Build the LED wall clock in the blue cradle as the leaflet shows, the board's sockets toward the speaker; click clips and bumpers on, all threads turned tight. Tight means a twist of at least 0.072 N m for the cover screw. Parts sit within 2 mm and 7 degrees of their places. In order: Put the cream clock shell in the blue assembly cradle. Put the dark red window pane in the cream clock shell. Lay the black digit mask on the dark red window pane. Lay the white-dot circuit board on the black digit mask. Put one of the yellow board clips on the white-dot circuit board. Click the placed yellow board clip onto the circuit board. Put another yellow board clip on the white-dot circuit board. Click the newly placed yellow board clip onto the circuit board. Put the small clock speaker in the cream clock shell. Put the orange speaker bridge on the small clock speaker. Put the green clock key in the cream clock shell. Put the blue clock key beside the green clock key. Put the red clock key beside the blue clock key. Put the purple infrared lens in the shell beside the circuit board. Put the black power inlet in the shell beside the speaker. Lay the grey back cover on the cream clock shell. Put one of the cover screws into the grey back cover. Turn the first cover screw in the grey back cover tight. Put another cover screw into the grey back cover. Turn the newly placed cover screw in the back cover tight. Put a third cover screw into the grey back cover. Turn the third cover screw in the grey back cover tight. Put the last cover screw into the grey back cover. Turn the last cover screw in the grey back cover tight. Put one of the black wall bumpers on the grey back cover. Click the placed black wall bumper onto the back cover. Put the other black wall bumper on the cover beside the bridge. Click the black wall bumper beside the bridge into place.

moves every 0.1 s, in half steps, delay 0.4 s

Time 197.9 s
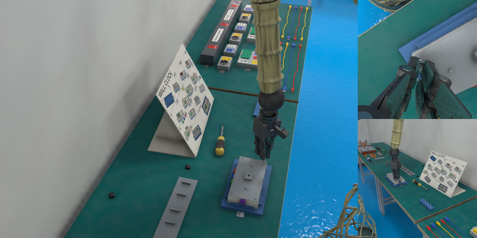C536 R576756555500600502410500456008e567579569

R501500501
R500500503
hold
R499500499
hold
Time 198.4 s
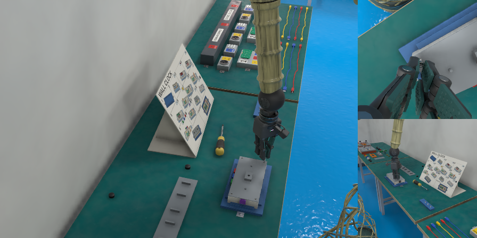C536 R576756555500600502410500456008e567579570

hold
R501504501
R501510501
R501510501
R500508500
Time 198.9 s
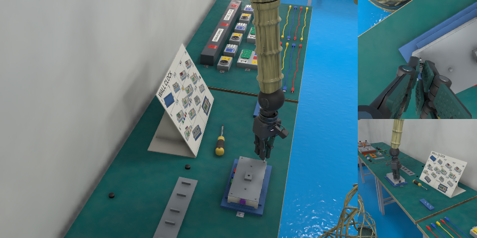C536 R576756555500600502410501457008e567580570

R501506499
R501506499
R500504500
hold
hold
